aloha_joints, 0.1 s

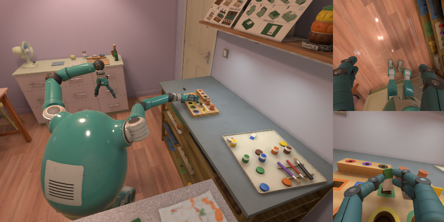R joints 110 0 102 62 13 25 -11, 737 -515 80, 42 -90 -11, -87 -44 22, 15, tips 0 -17 145, 12 15 146, -12 15 146. L joints 126 68 -71 102 -71 100 -26, 494 164 149, 0 0 -100, 0 -100 0, 126, tips 0 75 145, 12 -74 147, -12 -74 147. Torso joints 361. Base. Camera -542 -510 796, 81 16 -56, 20 -98 1
[2.206, 1.191, -1.238, 1.777, -1.242, 1.754, -0.445, 1.00, 0.000, 0.075, 0.145, 0.012, -0.074, 0.147, -0.012, -0.074, 0.147, 1.919, -0.005, 1.776, 1.084, 0.232, 0.440, -0.198, 0.12, 0.000, -0.017, 0.145, 0.012, 0.015, 0.146, -0.012, 0.015, 0.146, 0.361, 0.000, 0.000, 0.000]

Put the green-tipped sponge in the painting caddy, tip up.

[2.206, 1.191, -1.238, 1.777, -1.242, 1.753, -0.445, 1.00, 0.000, 0.075, 0.145, 0.012, -0.074, 0.147, -0.012, -0.074, 0.147, 1.920, -0.003, 1.776, 1.079, 0.234, 0.448, -0.194, 0.11, 0.000, -0.017, 0.145, 0.012, 0.015, 0.146, -0.012, 0.015, 0.147, 0.361, 0.000, 0.000, 0.000]
